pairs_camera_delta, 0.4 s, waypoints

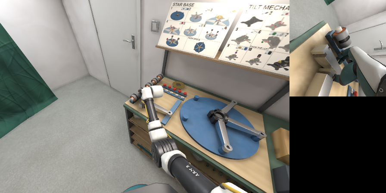R 21 22 807, 23 42 88, -81 -42 42, 36, tips 12 22 124, 24 73 126, 6 73 125, -10 40 66, -21 39 60. Base. Head -13 35. Camera 608, 3 -74 -67

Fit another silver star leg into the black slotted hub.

position x=+0 y=+6 z=+4 rotation rx=-0.2 ry=+0.0 rz=+0.0 grip=-11 thumb thumb_x=+3 thumb_y=+5 thumb_z=+0 index index_x=+0 index_y=-7 index_z=+0 middle middle_x=+0 middle_y=-5 middle_z=+0 ring ring_x=+0 ring_y=+0 ring_z=-1 little little_x=+0 little_y=+0 little_z=+0 | base forward=+0 left=+0 turn_left=+0.0
